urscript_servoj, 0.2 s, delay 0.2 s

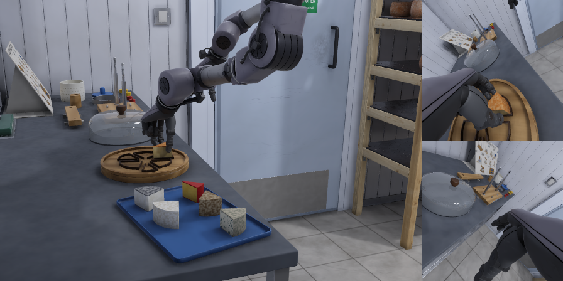R joints 53 -22 8 137 32 -136, 617 82 148, 0 0 -100, 100 0 0, 96, tips 15 -12 123, 26 105 124, 5 106 125, -16 106 122, -40 102 103. L joints -1 7 76 11 -38 -5, 457 323 56, 1 0 -100, -100 2 -1, 40, tips 15 -19 125, 23 -75 126, 5 -74 125, -11 -41 66, -27 -38 59. Torso joints 762. Base. Camera -706 953 466, 79 -54 -29, -56 -83 0
servoj([0.9172, -0.3845, 0.1391, 2.3938, 0.5600, -2.3673]) # right
rq_move(0) # right
set_thumb([0.015, -0.012, 0.123]) # right
set_index([0.026, 0.105, 0.124]) # right
set_middle([0.005, 0.106, 0.125]) # right
set_ring([-0.016, 0.106, 0.122]) # right
set_little([-0.040, 0.102, 0.103]) # right
servoj([-0.0189, 0.1259, 1.3289, 0.1897, -0.6617, -0.0877]) # left
rq_move(149) # left
set_thumb([0.015, -0.019, 0.125]) # left
set_index([0.023, -0.075, 0.126]) # left
set_middle([0.005, -0.074, 0.125]) # left
set_ring([-0.011, -0.041, 0.066]) # left
set_little([-0.027, -0.038, 0.059]) # left
set_torso([0.762])
set_base([0.000, 0.000, 0.0000])

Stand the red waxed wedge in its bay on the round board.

servoj([0.9247, -0.3847, 0.1240, 2.3872, 0.5550, -2.3565]) # right
servoj([-0.1693, 0.0964, 1.5714, -0.1199, -0.7814, 0.3572]) # left
rq_move(130) # left
set_thumb([0.015, -0.015, 0.125]) # left
set_index([0.023, -0.078, 0.126]) # left
set_middle([0.005, -0.078, 0.125]) # left
set_ring([-0.011, -0.040, 0.066]) # left
set_little([-0.027, -0.038, 0.060]) # left
set_base([0.000, 0.000, -0.0001])
